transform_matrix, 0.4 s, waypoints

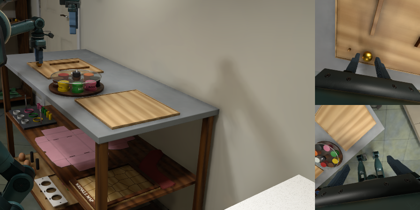R 413 -55 1168, 0 0 -100, 0 -100 0, 110. L 172 693 864, -1 0 -100, 47 -88 -1, 44. Base. Camera 493 -1349 1368, 17 92 -35, 99 -16 6
right matrix: 1.000 0.000 0.000 0.413 0.000 -1.000 -0.001 -0.055 0.000 0.001 -1.000 1.168; gripper: 0.110
left matrix: 0.881 0.474 -0.006 0.172 0.474 -0.881 0.004 0.693 -0.004 -0.007 -1.000 0.864; gripper: 0.044
base: 0.000 0.000 0.000

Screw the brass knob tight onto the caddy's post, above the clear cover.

left matrix: 0.886 0.464 -0.006 0.172 0.464 -0.886 0.004 0.693 -0.003 -0.006 -1.000 0.846
